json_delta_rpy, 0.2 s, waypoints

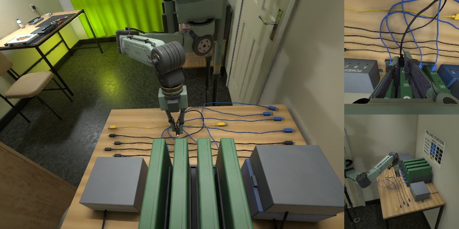R 700 -157 136, 16 -1 -99, 4 100 0, 12. Camera 1054 -142 592, -67 -5 -74, 5 99 -11

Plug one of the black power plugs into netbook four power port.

{"arm": {"position": {"x": 16.0, "y": -36.7, "z": -5.4}, "rotation": {"roll": -0.3, "pitch": 0.0, "yaw": -0.8}, "grip": 0.00}}
